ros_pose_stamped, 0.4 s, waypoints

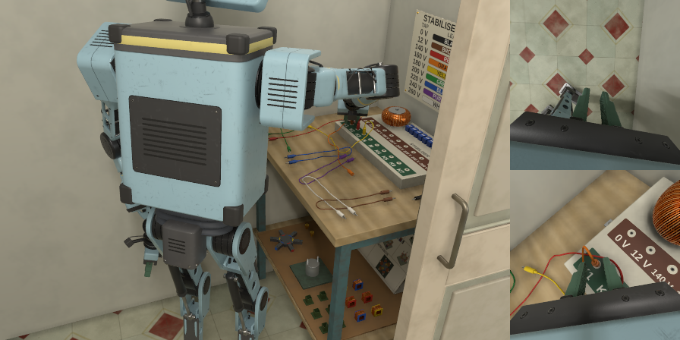R 660 -306 880, 56 8 -82, 15 -99 1, 30. L 34 288 474, -15 21 -97, 88 47 -4, 20. Base. Camera -1054 -536 1682, 80 30 -52, 34 -94 -2
right_pose: {position: {x: 0.6603, y: -0.3063, z: 0.8795}, orientation: {x: -0.952, y: -0.073, z: -0.296, w: 0.019}}
right_gripper: {position: 0.0299}
left_pose: {position: {x: 0.0341, y: 0.2884, z: 0.4736}, orientation: {x: -0.514, y: -0.848, z: -0.051, w: 0.120}}
left_gripper: {position: 0.0203}
base: {forward: 0.0000, left: 0.0000, turn_left: 0.000}

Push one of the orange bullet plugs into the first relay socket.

right_pose: {position: {x: 0.6533, y: -0.3084, z: 0.8963}, orientation: {x: -0.953, y: -0.069, z: -0.294, w: 0.015}}
right_gripper: {position: 0.0301}
left_pose: {position: {x: 0.0338, y: 0.2883, z: 0.4735}, orientation: {x: -0.514, y: -0.848, z: -0.051, w: 0.121}}
base: {forward: -0.0002, left: 0.0001, turn_left: -0.001}
